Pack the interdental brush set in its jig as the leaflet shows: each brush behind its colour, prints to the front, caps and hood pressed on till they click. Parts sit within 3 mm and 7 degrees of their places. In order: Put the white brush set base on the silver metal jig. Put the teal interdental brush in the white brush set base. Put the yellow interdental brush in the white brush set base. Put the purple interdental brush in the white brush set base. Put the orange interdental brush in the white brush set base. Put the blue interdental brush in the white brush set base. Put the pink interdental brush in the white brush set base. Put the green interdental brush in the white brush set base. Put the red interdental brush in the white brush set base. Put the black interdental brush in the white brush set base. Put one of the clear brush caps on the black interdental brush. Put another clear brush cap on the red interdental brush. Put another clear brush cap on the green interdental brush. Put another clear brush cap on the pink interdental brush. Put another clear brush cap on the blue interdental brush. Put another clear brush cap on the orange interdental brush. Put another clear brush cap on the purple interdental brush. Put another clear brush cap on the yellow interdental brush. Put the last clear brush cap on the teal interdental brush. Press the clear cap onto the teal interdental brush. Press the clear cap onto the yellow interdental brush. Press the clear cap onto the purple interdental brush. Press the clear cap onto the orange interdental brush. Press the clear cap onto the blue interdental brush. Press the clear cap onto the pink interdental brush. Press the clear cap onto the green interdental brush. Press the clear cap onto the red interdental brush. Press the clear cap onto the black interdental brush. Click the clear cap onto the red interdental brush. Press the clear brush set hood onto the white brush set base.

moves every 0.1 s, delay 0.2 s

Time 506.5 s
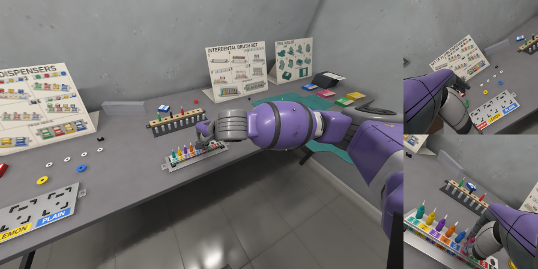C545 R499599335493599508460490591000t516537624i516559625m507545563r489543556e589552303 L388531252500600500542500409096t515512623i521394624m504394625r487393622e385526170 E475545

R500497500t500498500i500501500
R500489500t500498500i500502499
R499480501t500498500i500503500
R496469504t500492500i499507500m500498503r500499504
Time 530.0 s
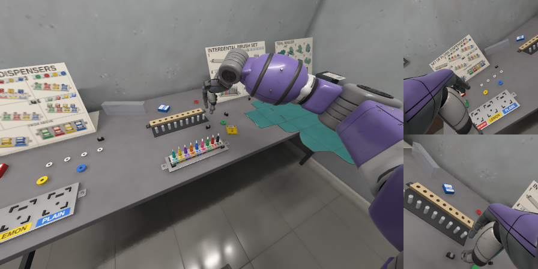C545 R506582373500600501459500591015t515526624i515568625m507543573r490540566e580544311 L388531252500600500542500409096t515512623i521394624m504394625r487393622e385526170 E475545

R494539524
R497537513
R499531505
R500523501
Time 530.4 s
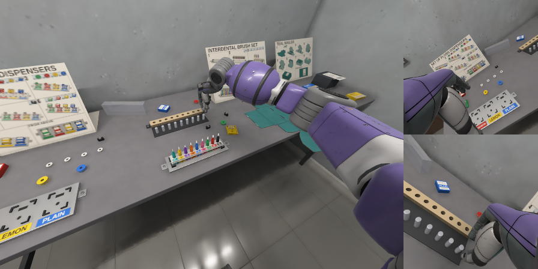C545 R502593388500600499458501591015t515526624i515568625m507543574r490540566e567548315 L388531252500600500542500409096t515512623i521394624m504394625r487393622e385526170 E475545

R501517499
R501508500
hold
R500500500
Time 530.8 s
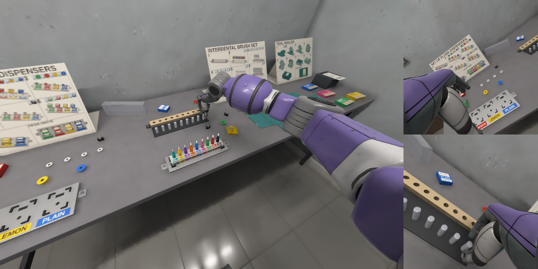C545 R502604390500600500458500591015t515526624i515568625m507543574r490540566e565553315 L388531252500600500542500409096t515512623i521394624m504394625r487393622e385526170 E475545

hold
Rt500503500i500497500
Rt500506500i500495500
Ri500495500
R499500500t500505500i500495500
Rt500505500i501495500
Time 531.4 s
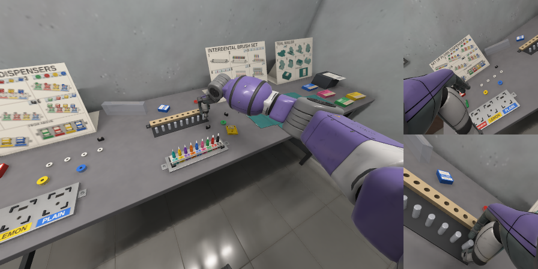C545 R502604390500600501459500591011t515528625i515566625m507543574r490540566e566553314 L388531252500600500542500409096t515512623i521394624m504394625r487393622e385526170 E475545

Rt500505500i501495500
Rt500505500i501494500
Rt500500499i500496500
Rt500504498i500496498
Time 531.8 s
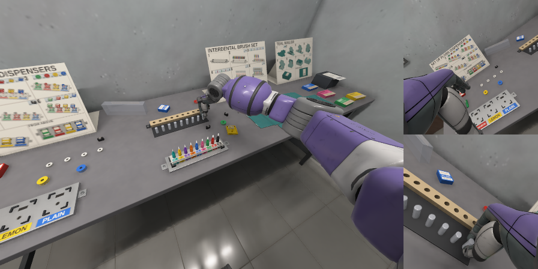C545 R502604390500600501459500591002t515534625i516560626m507543574r490540566e565553314 L388531252500600500542500409096t515512623i521394624m504394625r487393622e385526170 E475545

Rt501509497i501492497m500500497r500500497
R500499500t501511497
R500493500m500500497r500500497
R501485500t501508498i501492497m500500497r500500497
